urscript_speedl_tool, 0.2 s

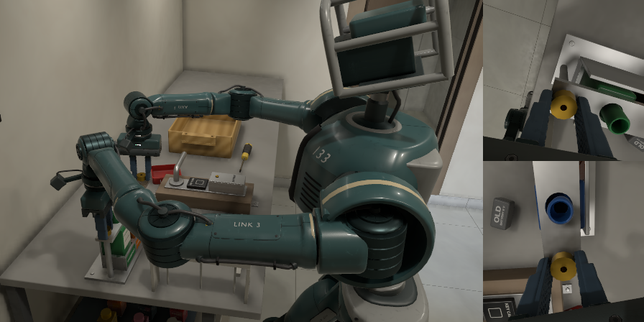R -249 597 996, -1 100 -2, -100 -1 -5, 26. L -278 598 748, -1 100 0, 4 0 100, 25. Base. Camera 748, 3 47 88, 100 -6 0

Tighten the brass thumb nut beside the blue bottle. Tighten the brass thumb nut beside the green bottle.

speedl(in_tool([0.001, 0.002, 0.000, -0.02, 0.00, 2.02]), a=5) # right
rq_move(254) # right
speedl(in_tool([-0.001, -0.002, 0.001, 0.00, 0.00, 1.66]), a=5) # left
rq_move(254) # left
set_base([0.000, 0.000, 0.00])
